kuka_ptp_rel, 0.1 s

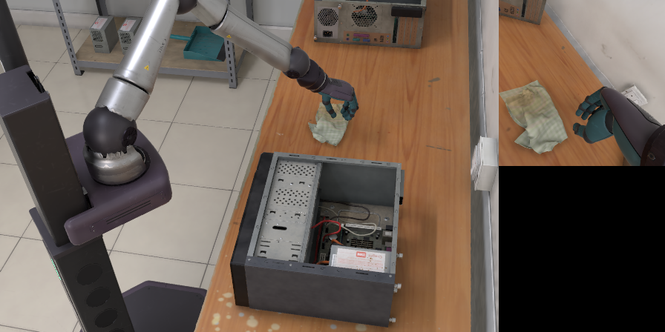R joints -27 59 -38 87 67 9 -28, 689 -12 100, 6 -3 -100, 93 -35 7, 13, tips 15 31 124, 21 59 125, 4 59 125, -13 60 122, -28 62 109. Torso joints 693. Camera -205 -1105 1252, 35 63 -69, 84 -53 -7

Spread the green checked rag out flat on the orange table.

PTP_REL {A1 2.99, A2 -0.58, A3 4.03, A4 -0.05, A5 -0.91, A6 -0.37, A7 -4.00}
GRIP(3.0)
SET_thumb({thumb_x 1.5, thumb_y 10.5, thumb_z -3.2})
SET_index({index_x 0.2, index_y -5.2, index_z -1.7})
SET_middle({middle_x 0.0, middle_y -2.7, middle_z -1.3})
